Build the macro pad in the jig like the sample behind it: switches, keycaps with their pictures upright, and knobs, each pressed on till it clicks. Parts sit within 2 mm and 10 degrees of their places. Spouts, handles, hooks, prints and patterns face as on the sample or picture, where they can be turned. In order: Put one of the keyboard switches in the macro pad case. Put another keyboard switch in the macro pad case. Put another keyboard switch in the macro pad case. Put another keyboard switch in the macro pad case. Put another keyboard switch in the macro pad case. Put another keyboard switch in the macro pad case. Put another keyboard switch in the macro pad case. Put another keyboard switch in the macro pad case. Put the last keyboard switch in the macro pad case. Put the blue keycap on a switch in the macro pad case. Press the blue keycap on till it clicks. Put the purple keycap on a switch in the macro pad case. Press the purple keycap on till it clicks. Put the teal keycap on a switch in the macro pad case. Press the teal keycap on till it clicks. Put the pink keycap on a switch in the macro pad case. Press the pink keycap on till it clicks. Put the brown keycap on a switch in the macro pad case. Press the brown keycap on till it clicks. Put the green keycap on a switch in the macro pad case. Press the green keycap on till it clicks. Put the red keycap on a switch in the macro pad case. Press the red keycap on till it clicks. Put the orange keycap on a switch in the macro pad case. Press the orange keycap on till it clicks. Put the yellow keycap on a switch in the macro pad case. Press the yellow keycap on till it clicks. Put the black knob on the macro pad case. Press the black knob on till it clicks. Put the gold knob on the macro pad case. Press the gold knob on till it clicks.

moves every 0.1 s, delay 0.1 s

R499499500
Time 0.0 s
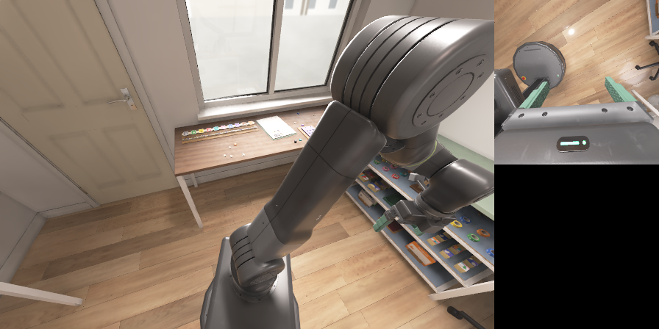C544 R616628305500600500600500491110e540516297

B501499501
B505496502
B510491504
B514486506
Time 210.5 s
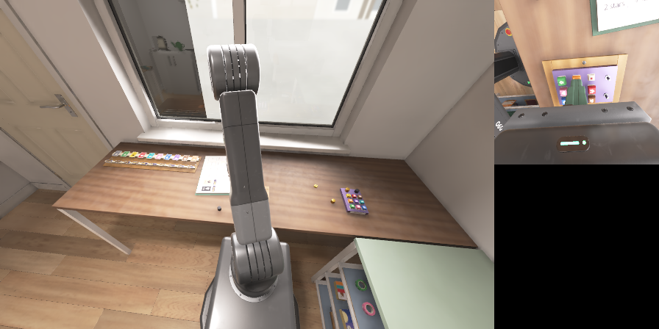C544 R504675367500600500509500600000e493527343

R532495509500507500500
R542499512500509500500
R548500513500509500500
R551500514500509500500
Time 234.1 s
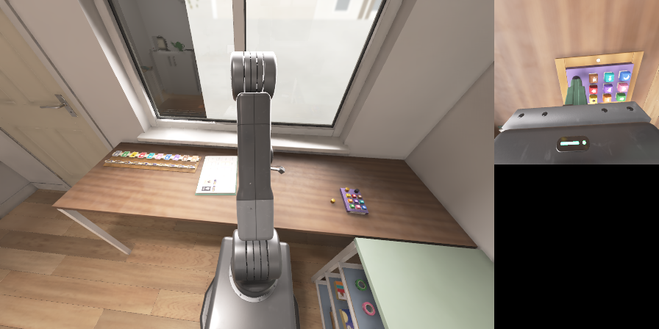C544 R518676382500600500491500400000e503532351

hold
R500498499
R501495499
R502491499
R506490498501500500532
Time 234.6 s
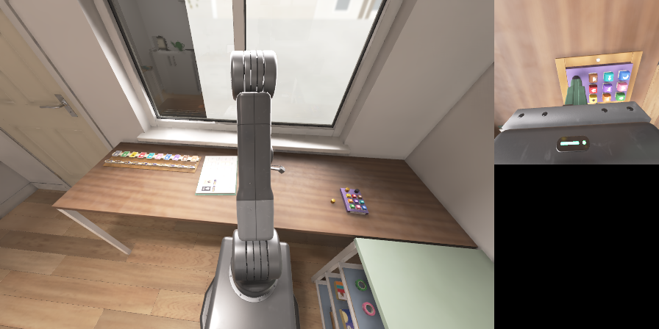C544 R518675382500600500491500400000e503531350

R518493497
R530497495
R540499493
R547500491
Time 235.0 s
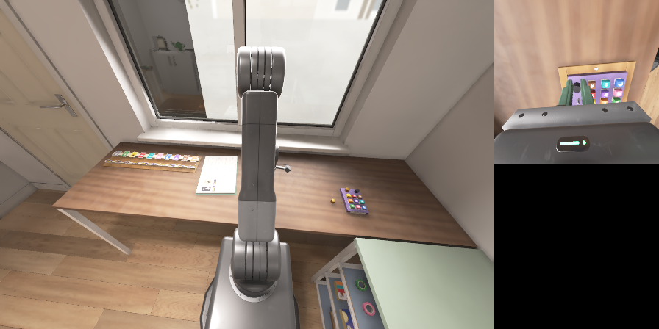C544 R526672381500600500491500400025e508529347

R551500491
R552500491
R551499491
R551499491
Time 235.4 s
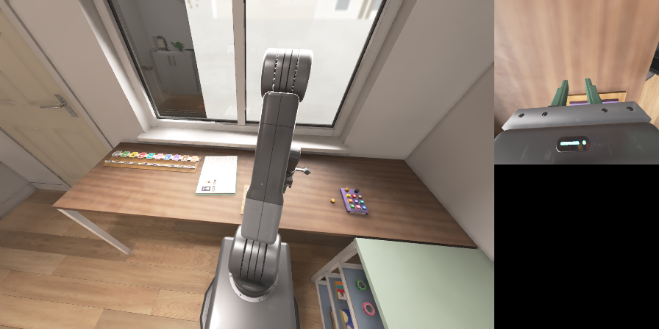C544 R548673377500600500491500400032e522530347

R551499491
R551500491
R551500491
R551499492
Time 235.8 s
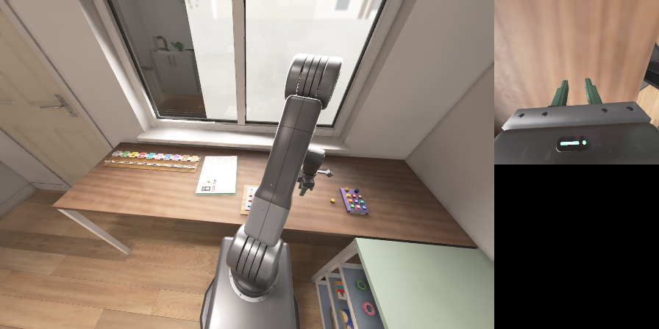C544 R570673374500600500491500400032e537533344

R551499491
R550500491
R548501491
R544502492
